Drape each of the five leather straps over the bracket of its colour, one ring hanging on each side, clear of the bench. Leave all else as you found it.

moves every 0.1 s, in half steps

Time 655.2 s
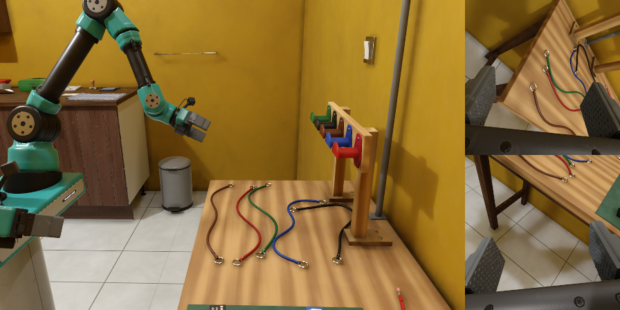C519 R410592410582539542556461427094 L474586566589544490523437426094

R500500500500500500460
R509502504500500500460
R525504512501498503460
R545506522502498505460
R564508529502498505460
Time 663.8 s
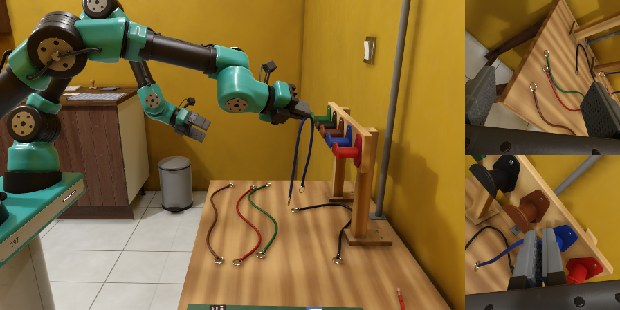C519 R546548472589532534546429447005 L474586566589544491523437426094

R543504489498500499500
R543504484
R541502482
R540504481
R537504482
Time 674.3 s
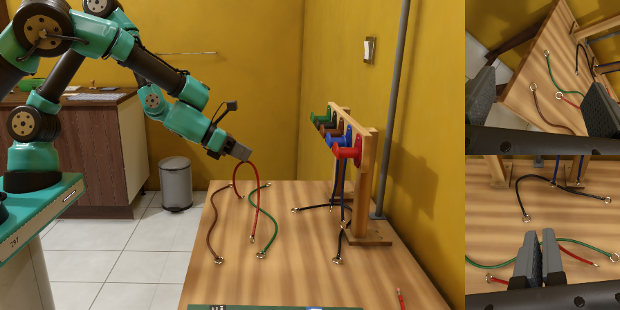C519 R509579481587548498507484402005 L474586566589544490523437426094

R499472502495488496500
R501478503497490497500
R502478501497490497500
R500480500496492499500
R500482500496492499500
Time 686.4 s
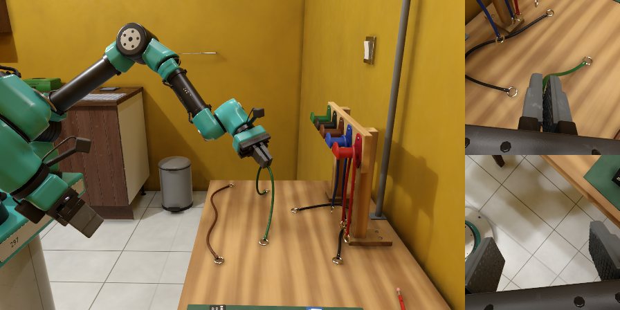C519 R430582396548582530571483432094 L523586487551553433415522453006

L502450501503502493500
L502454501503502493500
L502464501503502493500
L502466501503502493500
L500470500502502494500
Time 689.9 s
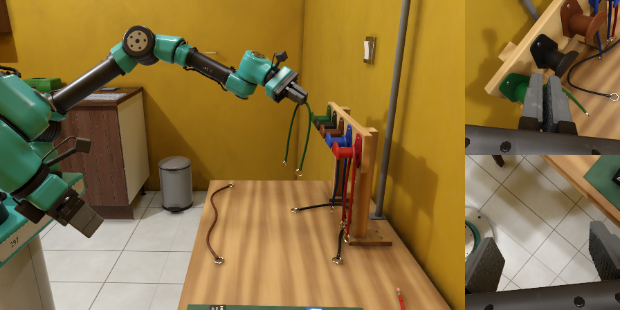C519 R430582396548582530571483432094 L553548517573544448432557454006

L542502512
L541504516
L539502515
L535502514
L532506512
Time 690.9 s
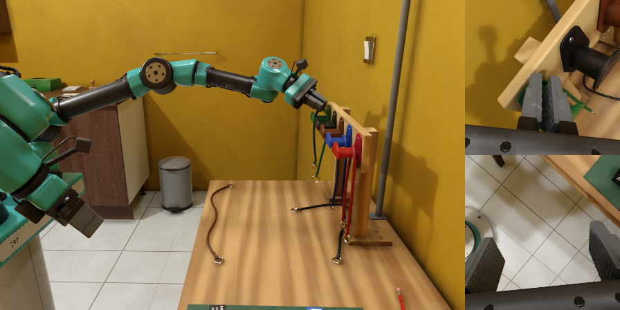C519 R430582396548582530571483432094 L567554520573543448433557453011

hold
hold
hold
hold
hold
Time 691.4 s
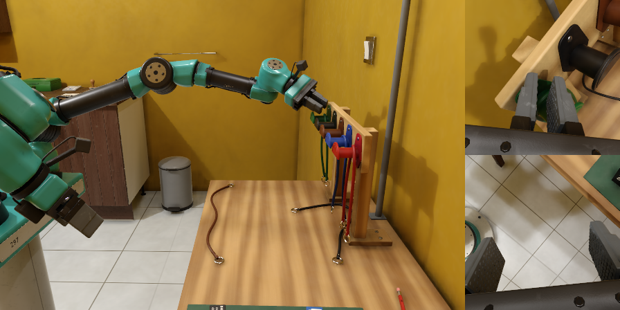C519 R430582396548582530571483432094 L567555520573544448433557453014

hold
hold
hold
hold
hold
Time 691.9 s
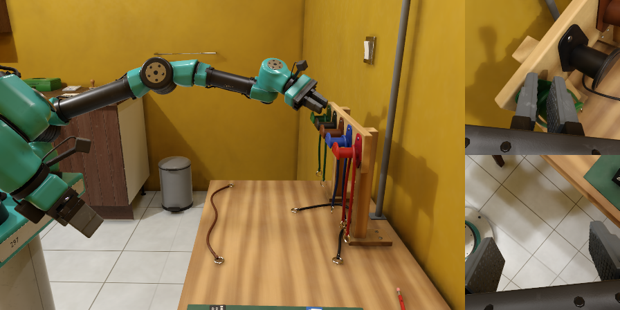C519 R430582396548582530571483432094 L567555520573544448433557453014

hold
hold
hold
hold
hold
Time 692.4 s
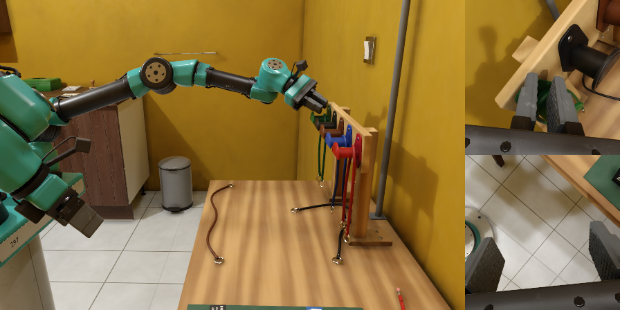C519 R430582396548582530571483432094 L567555520573544448433557453014

hold
hold
hold
hold
hold
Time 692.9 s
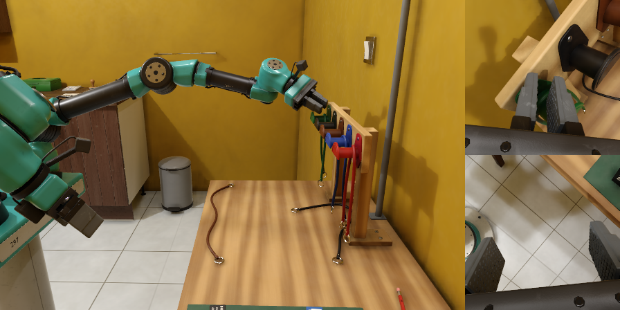C519 R430582396548582530571483432094 L567555520573544448433557453014

hold
hold
hold
hold
hold
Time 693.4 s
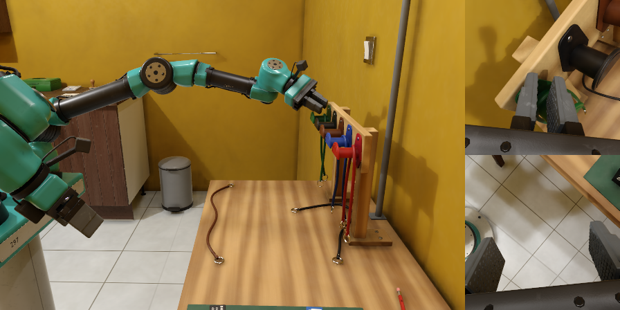C519 R430582396548582530571483432094 L567555520573544448433557453014

hold
hold
hold
hold
hold
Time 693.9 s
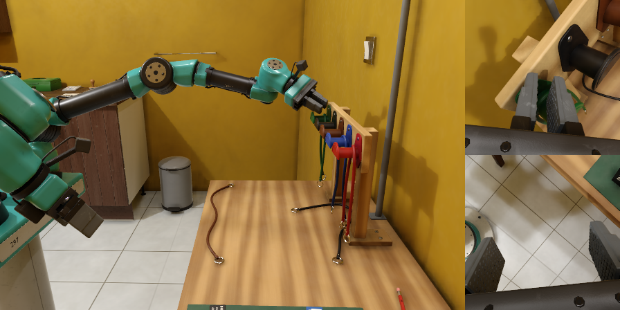C519 R430582396548582530571483432094 L567555520573544448433557453014

hold
hold
hold
hold
hold
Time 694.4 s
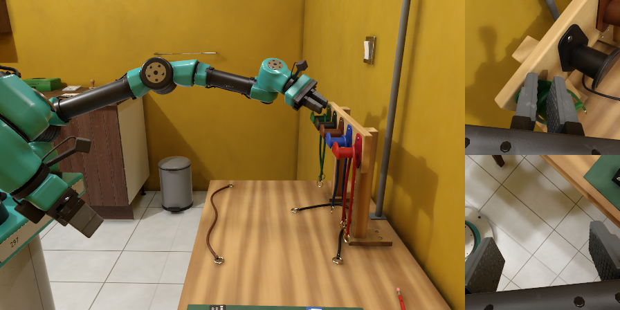C519 R430582396548582530571483432094 L567555520573544448433557453014

hold
hold
L495484502
L486466503
L472456500497496501500
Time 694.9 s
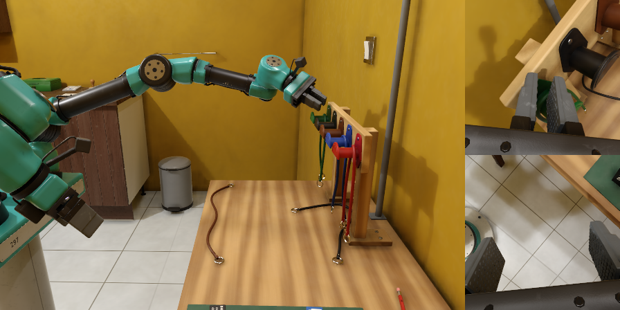C519 R430582396548582530571483432094 L565551520573543448433557453014

L459464495493492506500
R500500500 L447474492490488513500
L441496486488486519500
L442518479488482521500
L446538474486480520517
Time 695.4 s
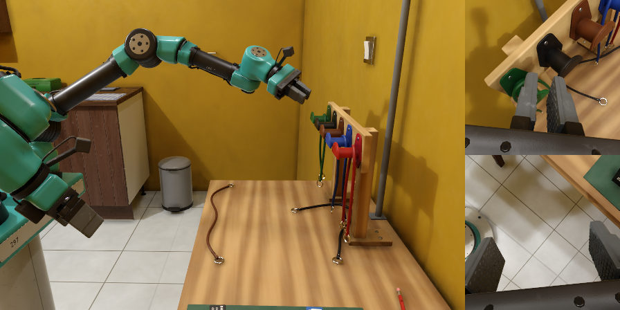C519 R430582396548582530571483432094 L552548517574548452433543440014

L462560470486476520500
L478574470486474520500
L491582473487472516500
L498582473488470515500
L502586473489468513500
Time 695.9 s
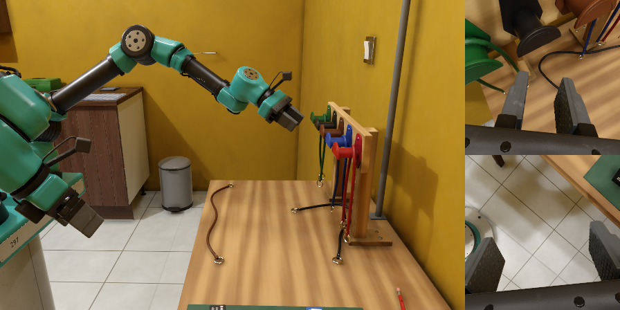C519 R430582396548582530571483432094 L546567509575555464445523420031

L505584476489466511500
L506588474488466508500
L506584472489466506500
L508584475490464505500
L506586472490464503500
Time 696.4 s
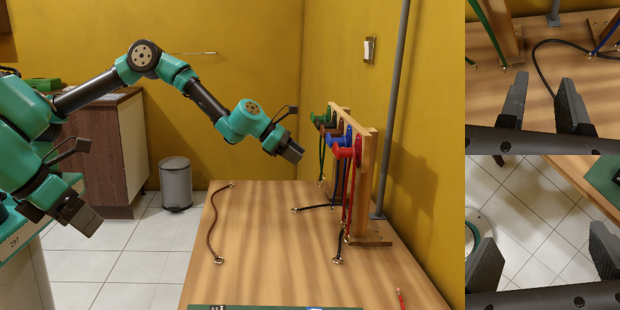C519 R430582395548582530571483432094 L548591502580558483473509404031

L508584475491466501500
L506582474491466501500
L506574479492468499500
L505562481495472496500
L503544486497480497500
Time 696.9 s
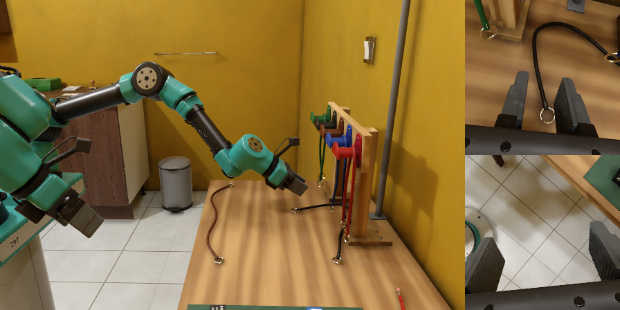C519 R430582396548582530571483432094 L550612496582557503503501400031

L502530490497488497500
L501514496499494497500
hold
hold
hold
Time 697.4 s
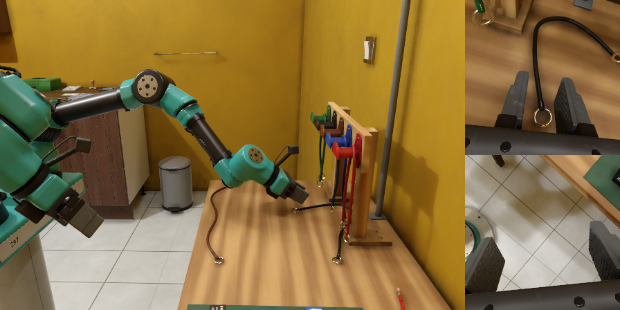C519 R430582396548582530571483432094 L550616494583556507509500400031

L514506503
L528512505
L533524504
L529530503
L518530503
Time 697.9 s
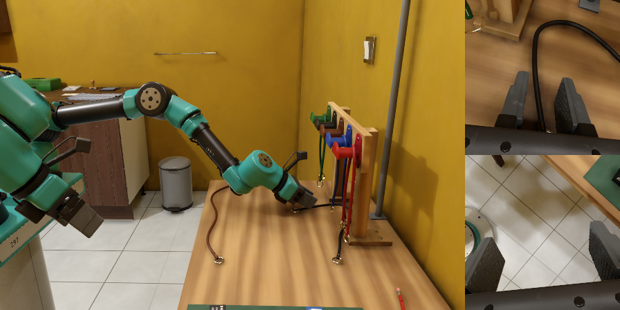C519 R430582396548582530571483432094 L557621495583556507509500400031

L508522501
L503512499
hold
L500504500500500500469
hold
hold
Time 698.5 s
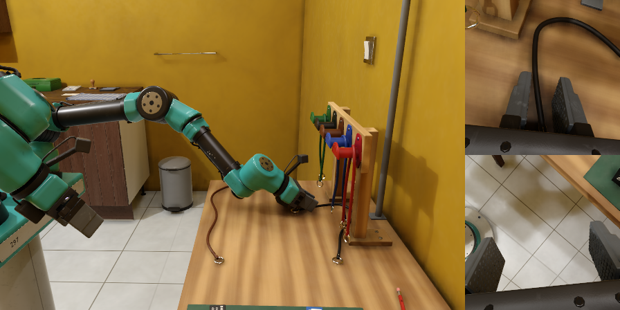C519 R430582395548582530571483432094 L558623495583555507509500400022

hold
hold
hold
hold
hold
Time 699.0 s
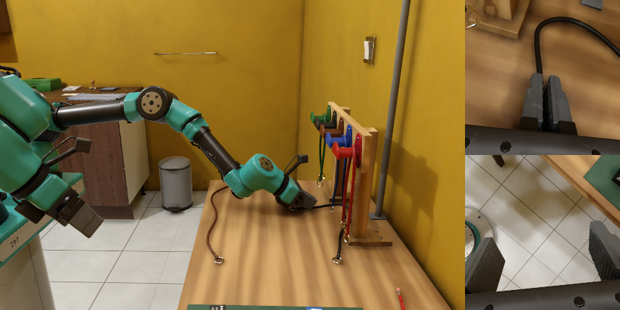C519 R430582396548582530571483432094 L558623495583555507509500400005

L493502502
L477498504
L455492504499500502500
L436486505
L422484506501502503500
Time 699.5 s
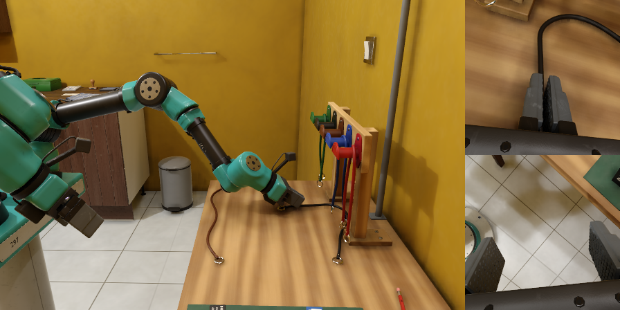C519 R430582396548582530571483432094 L546621497583556507509500400005

L417490508
L417494508499502502500
L415498508499502502500
L413498509499502502500
L417500508499502502500
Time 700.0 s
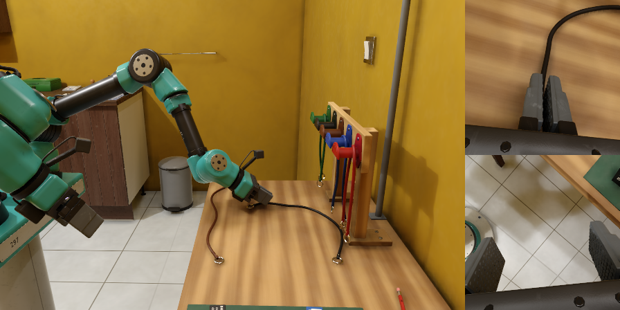C519 R430582396548582530571483432094 L523620499582557505507500400005

L420504507499502502500
L427510506501502503500
L440510504
L458510503
L475506503499500502510
